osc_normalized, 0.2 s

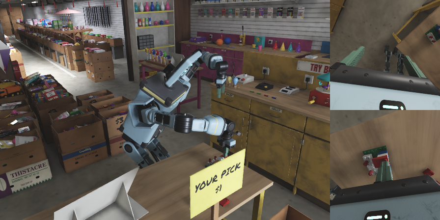R 569 -145 99, -1 1 -100, 85 -53 -1, 0. L 433 248 363, 1 0 -100, 0 -100 0, 110. Base. Camera 842 -1535 984, -41 83 -38, 90 43 -4

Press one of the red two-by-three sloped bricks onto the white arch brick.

[0.001, 0.000, -0.046, 0.000, 0.000, 0.000, 1.00, 0.000, 0.000, 0.000, 0.000, 0.000, 0.000, -1.00, 0.000, 0.000, 0.000]
